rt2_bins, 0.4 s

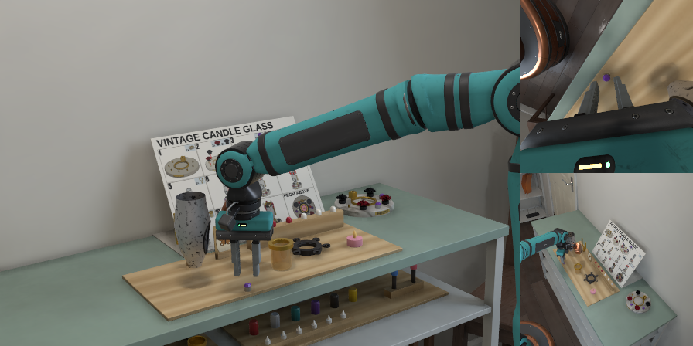R 486 407 855, 1 0 -100, 49 87 0, 28. Camera -759 833 1424, 90 -34 -27, -36 -93 -4

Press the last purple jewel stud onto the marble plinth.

0 129 128 108 128 128 128 191
